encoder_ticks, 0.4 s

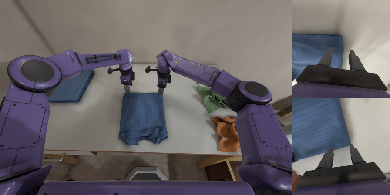R joints 93 23 86 74 59 107 -64, 580 -92 885, -1 -1 -100, 99 -15 -1, 51. L joints 115 11 44 67 -26 -80 -39, 609 109 882, 1 0 -100, 99 -14 1, 51. Torso joints 677. Base. Head 0 52. Camera 126 0 1387, 62 0 -78, 0 -100 0
3103,2308,3027,2889,2721,3269,1316,51,3359,2174,2554,2805,1757,1137,1607,51,677,0,0,2048,2047,2635

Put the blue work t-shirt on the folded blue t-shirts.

3101,2266,3015,2793,2738,3247,1192,51,3365,2171,2533,2802,1772,1147,1667,51,677,0,0,2048,2048,2635
